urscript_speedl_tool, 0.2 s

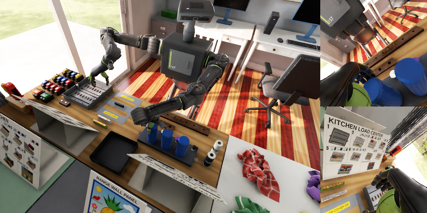R -328 621 765, 0 100 1, -98 0 -22, 58, tips 15 11 124, 21 83 125, 4 84 125, -12 84 122, -27 86 109. L -5 724 535, 0 100 1, -42 1 -91, 67, tips 15 -6 125, 21 -87 125, 4 -87 125, -13 -88 122, -27 -89 109. Base. Camera 891, 4 72 69, 100 -5 0

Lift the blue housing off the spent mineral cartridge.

speedl(in_tool([0.000, 0.000, 0.000, 0.00, 0.00, 0.00]), a=5) # right
rq_move(100) # right
set_thumb([0.000, 0.000, 0.000]) # right
set_index([0.000, 0.000, 0.000]) # right
set_middle([0.000, 0.000, 0.000]) # right
set_ring([0.000, 0.000, 0.000]) # right
set_little([0.000, 0.000, 0.000]) # right
speedl(in_tool([0.002, 0.002, 0.000, 0.00, 0.00, 0.00]), a=5) # left
rq_move(80) # left
set_thumb([0.000, -0.005, 0.000]) # left
set_index([0.001, 0.010, 0.000]) # left
set_middle([0.000, 0.005, 0.000]) # left
set_ring([0.000, 0.005, 0.000]) # left
set_little([0.000, 0.000, 0.000]) # left
set_base([0.000, 0.000, 0.00])
